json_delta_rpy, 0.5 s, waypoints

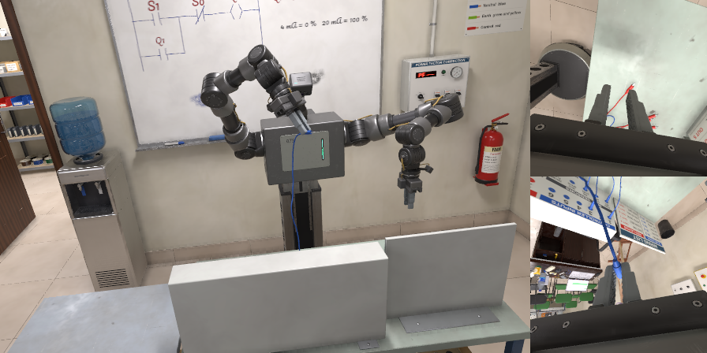R 569 -69 616, 43 43 -79, -71 71 0, 10. L 399 361 212, 0 0 -100, 100 0 0, 24. Base. Camera 1724 -261 960, -92 4 -39, 8 99 -9

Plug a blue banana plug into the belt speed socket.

{"right": {"position": {"x": 23.1, "y": -16.2, "z": -171.8}, "rotation": {"roll": -1.5, "pitch": 1.5, "yaw": -28.0}, "grip": 0.00}, "left": {"position": {"x": 0.8, "y": -0.4, "z": -0.2}}}
